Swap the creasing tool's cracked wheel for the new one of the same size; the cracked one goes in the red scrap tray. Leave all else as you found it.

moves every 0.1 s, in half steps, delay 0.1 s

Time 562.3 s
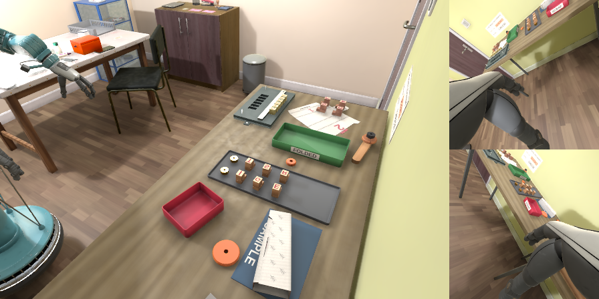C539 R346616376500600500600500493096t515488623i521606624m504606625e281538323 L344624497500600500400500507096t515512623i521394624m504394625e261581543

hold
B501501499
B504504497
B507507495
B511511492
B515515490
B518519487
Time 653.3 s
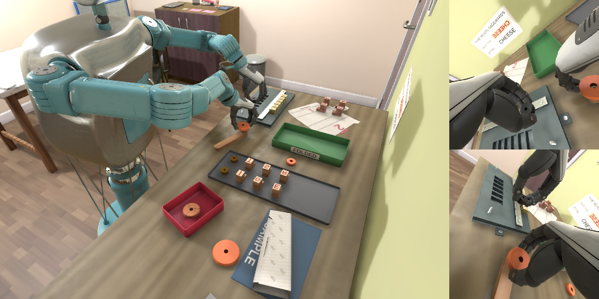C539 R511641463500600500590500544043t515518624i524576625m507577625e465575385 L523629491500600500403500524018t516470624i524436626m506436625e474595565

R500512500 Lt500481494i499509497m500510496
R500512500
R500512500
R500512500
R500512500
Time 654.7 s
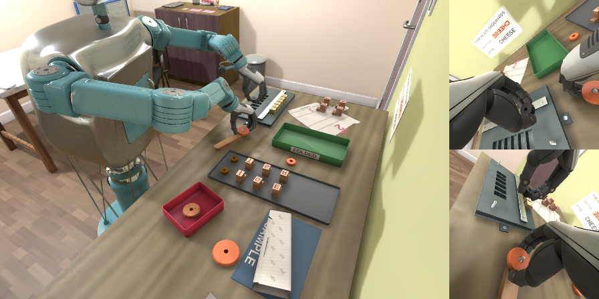C539 R511647463500600500590500544046t515517624i524577625m507578625e465579385 L523629491500600500403500524018t515470624i524437625m506435625e474595565

Rt500498500i500502500m500502500
Rt500494500i500505500m500505500
Rt500494500
Rt500494500m500502500
Rt500496500 Lt502480493
hold
Rt501500500
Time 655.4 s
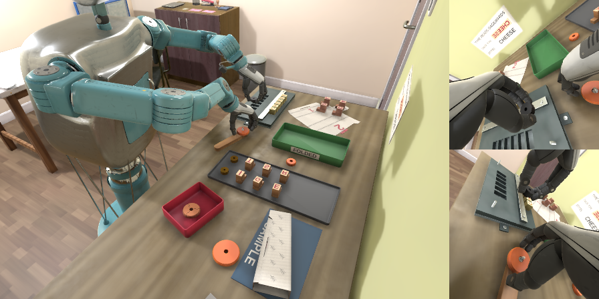C539 R511647463500600500590500544058t515509624i524583625m507583625e465579385 L523629491500600500403500524018t515470624i524437625m506435625e474595565

R500498500t500502500
R500490500
R498480499 L499500498
R495466494 L494502486
R489456488t500502500i500498500m500498500 L488506471
R473464477t500508500i500492500m500492500 L482508457
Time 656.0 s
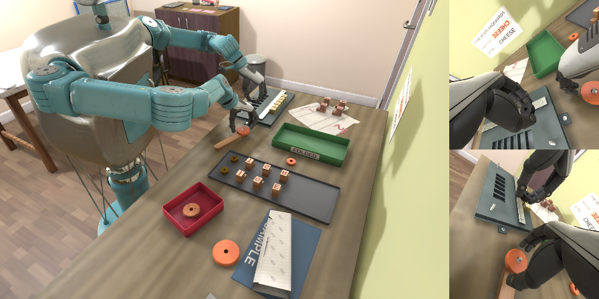C539 R511643462500600500590500544057t515511624i524583625m507582625e465576384 L523629490500600500403500524018t515470624i524437625m506435625e474595564

R456482466t500512500i500488500m500488500 L480508450
R448496459t500512500i500488500m500488500 L478508447
R446500457t500511500i500488500m500488500 L478508447
R448500457t500509500i500495500m500495500 L478508447500502500500
R448500457t500503500i500495500m500495500 L476508447
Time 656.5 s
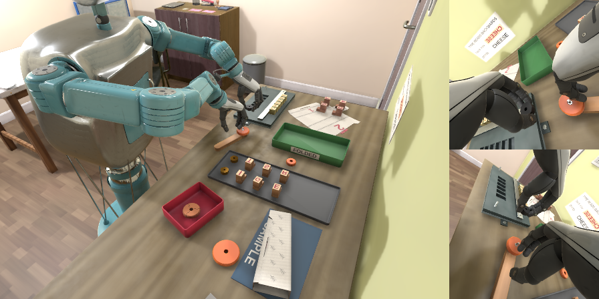C539 R500638454500600500590500544030t515524624i524569626m507568625e462573373 L517632477500600500403500524018t515470624i524437625m506435625e479600554

R448506459t500504500 L478508447
R450510460t500503499i500497499m500497499 L480508450
R461524469t500501500i500499500m500499500 L483508459
R476534482t500501500 L486506471e510504474
R490528493 L492504485t503481494i498509497
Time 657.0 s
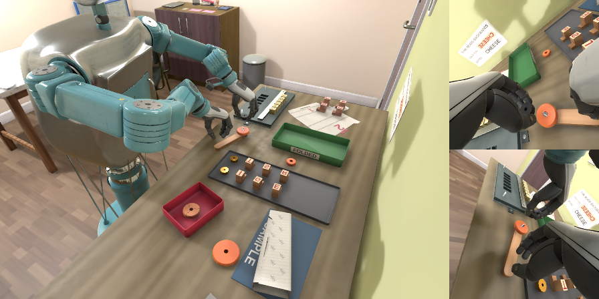C539 R487640444500600500590500544018t515530624i524563625m507563625e456574362 L512634464500600500403500524018t515470624i524437625m506435625e483605542

R499512498
hold
hold
hold
hold
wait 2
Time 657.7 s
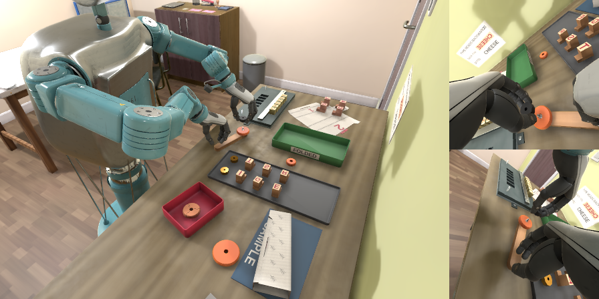C539 R486644443500600500590500544018t515530624i524564626m507563625e456576361 L511634463500600500403500525018t516470624i524437625m506436625e484605540

hold
R500506500
R499518502
R497528503
R498526501
R498524501
R496520499 L500500500
